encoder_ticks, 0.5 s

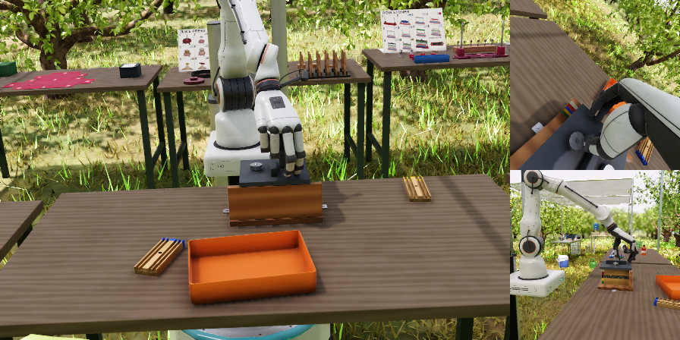R joints -14 -1 123 -5 25 -8, 571 155 144, -1 0 -100, 97 26 -1, 44, tips 19 34 176, 34 100 178, 9 100 178, -14 57 94, -31 55 85. Torso joints 482. Base. Camera 2033 119 667, -94 -3 -34, -2 100 -5
1884,2033,3446,1990,2333,1958,44,19,34,176,34,100,178,9,100,178,-14,57,94,-31,55,85,482,0,0,2048

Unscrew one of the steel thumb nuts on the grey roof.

1840,2046,3432,1913,2333,2066,42,23,36,176,34,100,178,9,100,178,-14,57,94,-30,55,85,482,0,0,2048
